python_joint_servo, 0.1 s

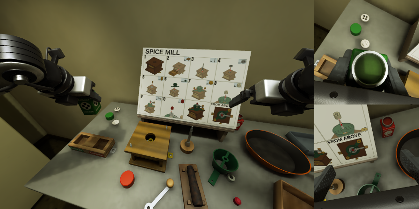R joints 99 72 -75 134 -107 92 69, 418 -272 1071, 61 -9 -79, -15 -99 0, 110. L joints 85 71 -61 135 -112 93 66, 425 276 1065, 64 9 -77, 13 -99 0, 46. Torso joints 378. Base. Camera 128 8 1268, 81 7 -58, 9 -100 0
right.servo_j([1.733, 1.250, -1.305, 2.347, -1.869, 1.604, 1.200])
right.gripper.move(0.110)
left.servo_j([1.484, 1.243, -1.073, 2.352, -1.952, 1.632, 1.151])
left.gripper.move(0.046)
torso.move(0.378)
base.move(0.000, 0.000, 0.000)

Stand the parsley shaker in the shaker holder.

right.servo_j([1.732, 1.251, -1.305, 2.347, -1.870, 1.603, 1.200])
left.servo_j([1.484, 1.244, -1.072, 2.354, -1.951, 1.632, 1.151])
left.gripper.move(0.040)
base.move(-0.012, 0.000, 0.104)
